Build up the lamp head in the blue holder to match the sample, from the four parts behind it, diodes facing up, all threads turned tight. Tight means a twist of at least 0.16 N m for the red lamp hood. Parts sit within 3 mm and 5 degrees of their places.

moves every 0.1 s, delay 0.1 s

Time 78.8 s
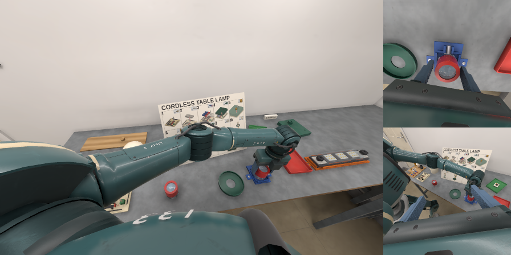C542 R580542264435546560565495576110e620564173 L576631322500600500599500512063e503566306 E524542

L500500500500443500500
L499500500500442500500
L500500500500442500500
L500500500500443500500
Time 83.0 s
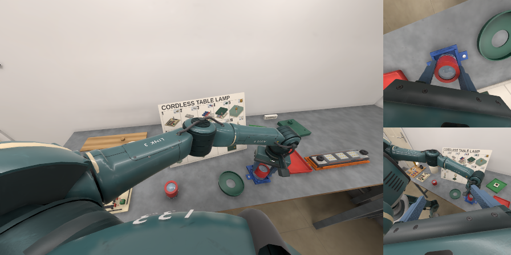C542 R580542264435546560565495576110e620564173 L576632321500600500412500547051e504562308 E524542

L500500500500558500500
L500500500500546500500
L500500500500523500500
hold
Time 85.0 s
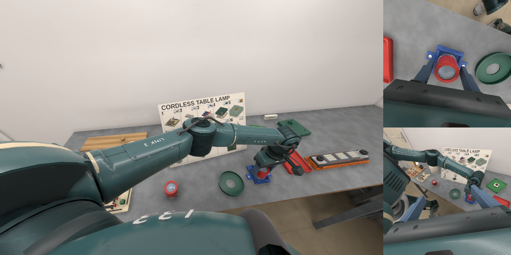C542 R580542264434546560565495576110e620564173 L576632321500600500405500468063e504561308 E524542

L500500500500447499500
L500500500500447499500
L500500500499448500500
L500500500499451500500
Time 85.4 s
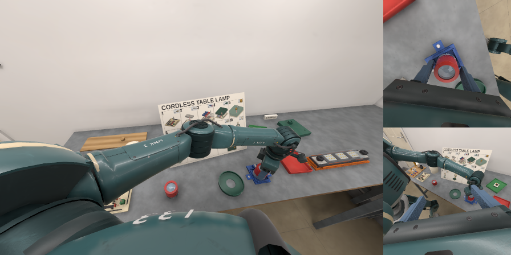C542 R580542264435546560565495576110e620564173 L576632321500600500454500411063e504563307 E524542

L500500500500468500500
hold
hold
hold
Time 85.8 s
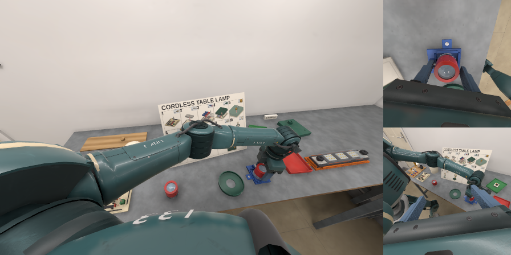C542 R580542264434546560565495576110e620564173 L576632321500600500490500400063e504564307 E524542

L500500500500500500484
hold
hold
hold
L500500500500500500493
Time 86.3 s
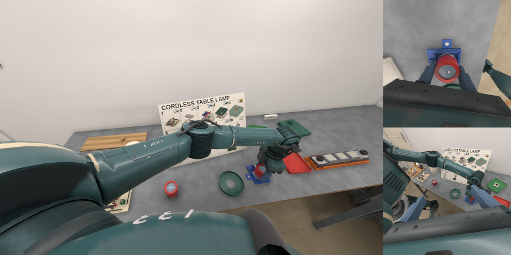C542 R580542264434546560565495576110e620564173 L576632321500600500490500400052e504564307 E524542

hold
L500500500500511500500
L500500501500531500504
L500500501500546500500
L500500500501551500500
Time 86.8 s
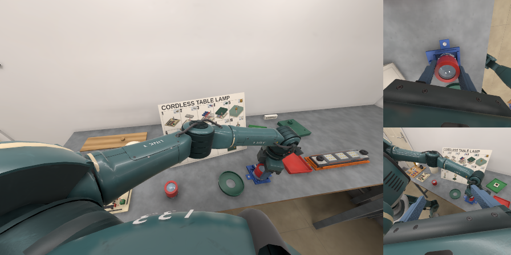C542 R580542264435546560565495576110e620564173 L576632321500600500471500404051e504564307 E524542

L500500500500551500500
L500500500500551500500
L500500500500551500500
L501500500501552500500
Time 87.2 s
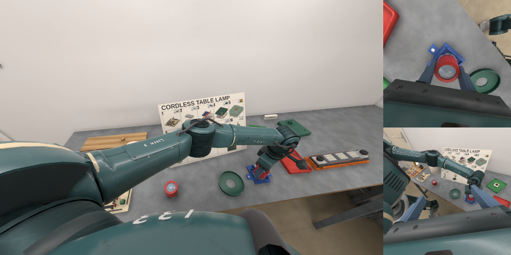C542 R580542264434546560565495576110e620564173 L576632321500600500414500448051e504563308 E524542

L501500500501552500500
L501500500500552500500
L501500500500547500500
L501500500500541499500
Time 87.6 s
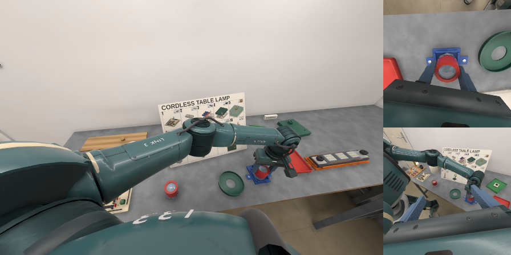C542 R580542264435546560565495576110e620564173 L576632321500600500402500520051e504562308 E524542

L501500500500533499500
L501500500500526500500
L501500500501518500500
hold
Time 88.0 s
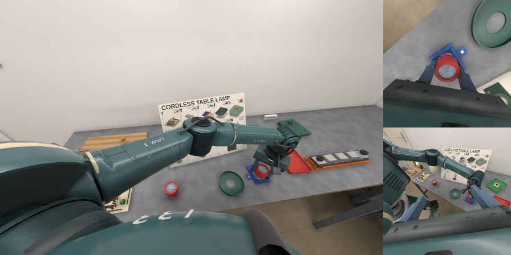C542 R580542264435546560565495576110e620564173 L576632322500600500423500564052e504561308 E524542

L500500500500503499500
hold
hold
L500500499500509500500
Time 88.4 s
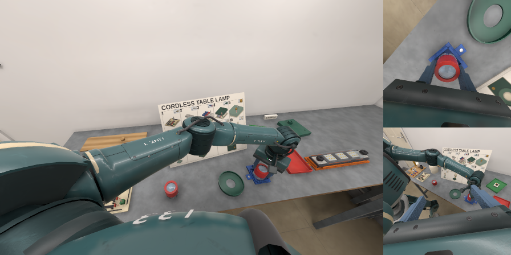C542 R580542264434546560565495576110e620564173 L576632321500600500428500570051e504561308 E524542

L500500499500517500500
L500500500500519500500
L501500500500516500500
L500500500500510500500
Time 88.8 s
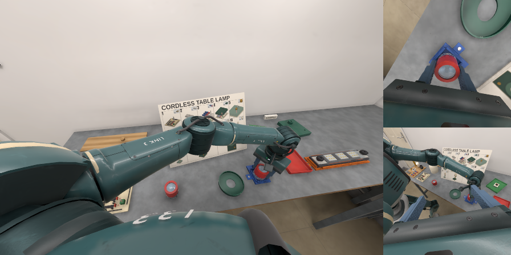C542 R580542264435546560565495576110e620564173 L576632321500600500441500581052e504561308 E524542

hold
hold
L500500500500501500528
hold
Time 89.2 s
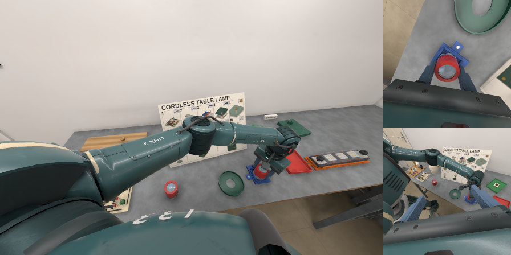C542 R580542264434546560565495576110e620564173 L576632321500600500448500585052e504561308 E524542

hold
hold
hold
hold
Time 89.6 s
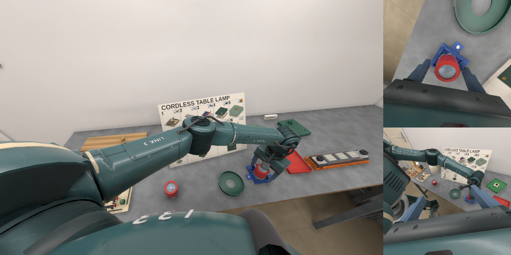C542 R580542264434546560565495576110e620564173 L576632321500600500449500586080e504561308 E524542

L500498500
L500483500
L499468500500500499500
L499464501503500491500
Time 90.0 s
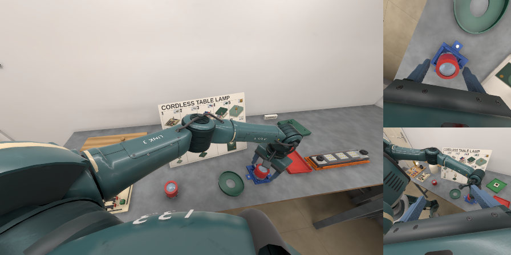C542 R580542264434546560565495576110e620564173 L576627321501600500449500586080e503560309 E524542

L499469500506500483500e462492533
L499472500507500480500
L497472499508500478500
L494472498509500475500
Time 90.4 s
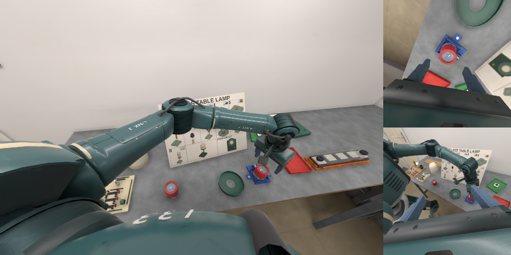C542 R580542264434546560565495576110e620564173 L576614321524597509449504586080e490555321 E524542

L490474496508501476500
L488478495506501481500
L491485495503501488500
L496494497501500494500
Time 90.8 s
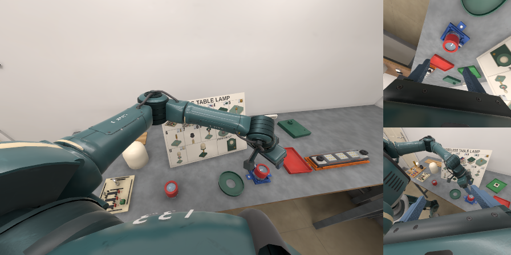C542 R580542264434546560565495576110e620564173 L571604320552583519452510587080e472554329 E524542

L499499499
hold
hold
hold
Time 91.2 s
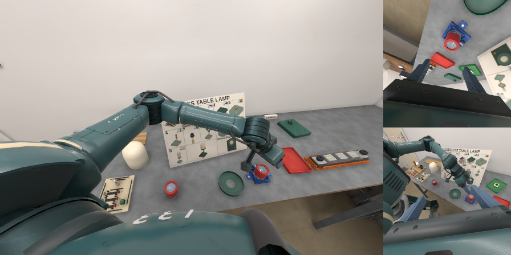C542 R580542264434546560565495576110e620564173 L571603319554582519452512587080e469554330 E524542

hold
hold
hold
hold
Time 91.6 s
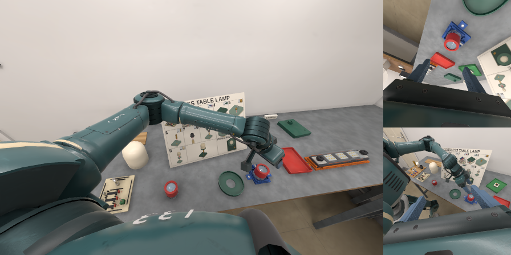C542 R580542264434546560565495576110e620564173 L571603319554582519452512587080e469554330 E524542

hold
hold
hold
hold
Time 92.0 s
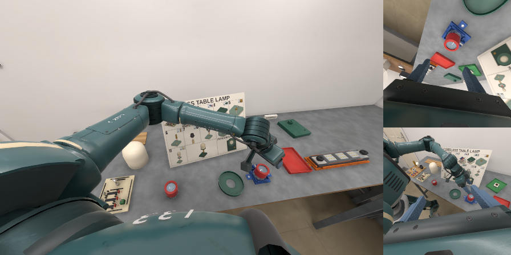C542 R580542264434546560565495576110e620564173 L571603319554582519452512587080e469554330 E524542

done
